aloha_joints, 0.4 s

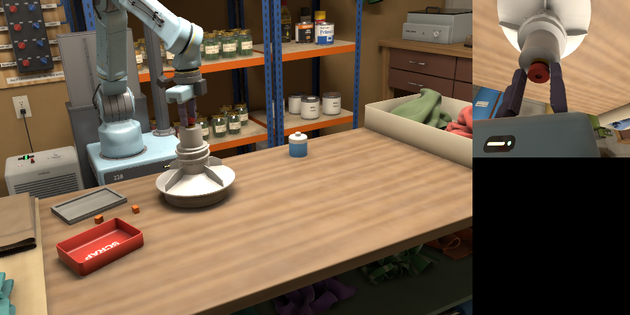R joints 1 23 20 96 -29 73 -41, 539 113 210, 1 0 -100, -67 75 0, 35. Torso joints 448. Base. Camera 1591 -224 521, -86 37 -37, 42 91 -6
[0.023, 0.400, 0.346, 1.682, -0.505, 1.270, -0.713, 0.48, 0.448, 0.000, 0.000, 0.000]

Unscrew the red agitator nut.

[-0.089, 0.421, 0.199, 1.631, -0.450, 1.287, 0.083, 0.48, 0.449, 0.000, 0.000, 0.000]
